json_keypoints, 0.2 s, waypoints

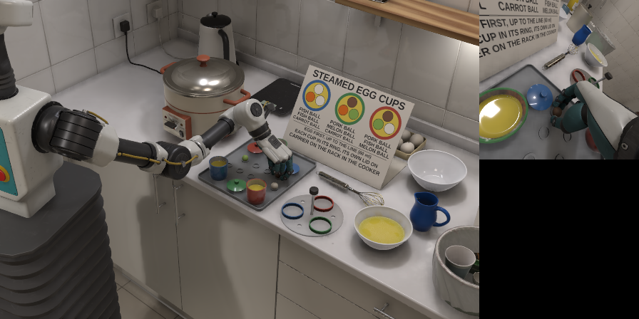R 546 -493 21, 0 0 -100, -13 -99 0, 18, tips 15 30 125, 24 62 126, 6 64 126, -10 40 66, -21 39 59. Base. Camera -952 -1046 1236, 73 34 -59, 42 -91 0
{"arm": {"points": [546.3, -493.4, 140.7, 548.6, -474.3, 20.8, 543.6, -511.7, 20.7], "thumb": [14.9, 30.4, 124.8], "index": [23.9, 61.9, 126.0], "middle": [5.8, 64.2, 125.9], "ring": [-9.6, 40.2, 65.8], "little": [-21.1, 39.2, 59.5]}, "base": [0.0, 0.0, 0.000]}

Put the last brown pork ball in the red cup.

{"arm": {"points": [546.0, -493.9, 141.2, 546.9, -483.7, 21.2, 544.5, -503.5, 21.1], "thumb": [15.9, 42.7, 121.3], "index": [22.6, 54.4, 123.8], "middle": [5.8, 59.1, 123.6], "ring": [-9.6, 40.2, 63.3], "little": [-21.0, 39.1, 58.4]}, "base": [0.0, 0.9, 0.000]}
